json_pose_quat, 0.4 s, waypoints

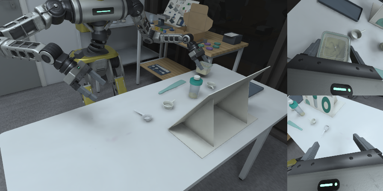R 480 -210 189, 49 59 -64, 76 -65 0, 110. L 379 562 75, 70 19 -69, 27 -96 1, 87. Base. Camera 1120 -458 602, -68 50 -55, 57 82 4
{"right": {"position": [0.480, -0.210, 0.189], "rotation": [0.179, -0.822, -0.380, -0.383], "gripper": 0.110}, "left": {"position": [0.379, 0.562, 0.075], "rotation": [0.051, -0.909, -0.127, -0.393], "gripper": 0.087}, "base": [0.000, 0.000, 0.000]}

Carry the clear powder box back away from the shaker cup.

{"right": {"rotation": [0.181, -0.821, -0.385, -0.382]}, "left": {"position": [0.375, 0.654, 0.068], "rotation": [0.111, -0.879, -0.262, -0.382], "gripper": 0.080}}
